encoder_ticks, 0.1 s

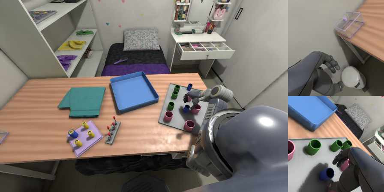R joints 74 19 -19 99 34 -91 -41, 368 -490 84, 0 0 -100, 100 -9 0, 42, tips 14 18 124, 24 75 125, 6 75 125, -10 40 66, -22 39 59. L joints 85 26 -44 118 10 -100 19, 342 494 167, 0 0 -100, -61 -80 0, 29, tips 14 -25 124, 24 -69 125, 6 -69 125, -10 -40 66, -21 -39 60. Torso joints 656. Base. Head -26 49. Camera 102 -35 665, 59 -29 -75, -44 -90 0
2895,2270,1831,3173,2431,1017,1578,42,14,18,124,24,75,125,6,75,125,-10,40,66,-22,39,59,3019,2348,1553,3386,2160,910,2261,29,14,-25,124,24,-69,125,6,-69,125,-10,-40,66,-21,-39,60,656,0,0,2048,1749,2601

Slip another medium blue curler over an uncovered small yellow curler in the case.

2893,2253,1830,3157,2425,1044,1562,42,15,18,124,24,75,125,6,75,125,-10,40,66,-22,40,59,3019,2348,1553,3386,2160,910,2261,29,14,-25,124,24,-69,125,6,-69,125,-10,-40,66,-21,-39,60,656,0,0,2048,1750,2601
